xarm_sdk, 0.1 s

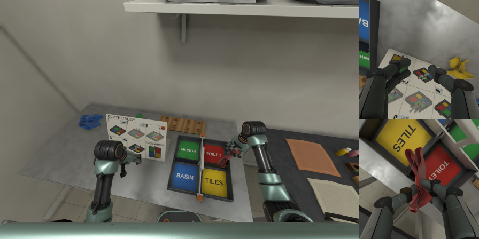R 447 -304 980, -1 10 -99, 82 57 5, 1, tips 0 -9 144, 12 9 145, -12 8 146. L 380 248 1017, 21 0 -98, -17 98 -4, 32, tips 0 25 146, 12 -24 147, -12 -24 147. Base. Head 0 49. Camera 131 -1 1640, 66 0 -75, 0 -100 0
right.set_servo_cartesian([446.9, -304.0, 979.8, 177.3, -5.3, 125.2])
right.set_gripper_position(6)
right.move_thumb(0.0, -9.4, 144.2)
right.move_index(11.5, 9.3, 145.5)
right.move_middle(-11.5, 7.9, 145.9)
left.set_servo_cartesian([379.6, 248.1, 1017.2, -177.6, 11.7, -169.7])
left.set_gripper_position(216)
left.move_thumb(0.0, 25.4, 146.0)
left.move_index(11.5, -23.6, 146.8)
left.move_middle(-11.5, -23.8, 146.8)
base.move(0.0, 0.0, 0.0)
head.move(0.0, 48.6)

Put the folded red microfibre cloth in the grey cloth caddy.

right.set_servo_cartesian([460.0, -294.1, 964.8, 178.9, -4.9, 125.1])
right.set_gripper_position(0)
right.move_thumb(0.0, -0.4, 140.2)
right.move_index(11.5, 2.3, 143.0)
right.move_middle(-11.5, 1.0, 142.8)
left.set_servo_cartesian([379.7, 248.2, 1017.0, -177.6, 11.8, -169.7])
left.set_gripper_position(217)
left.move_thumb(0.0, 25.8, 146.1)
left.move_index(11.5, -23.7, 146.8)
left.move_middle(-11.5, -23.9, 146.8)
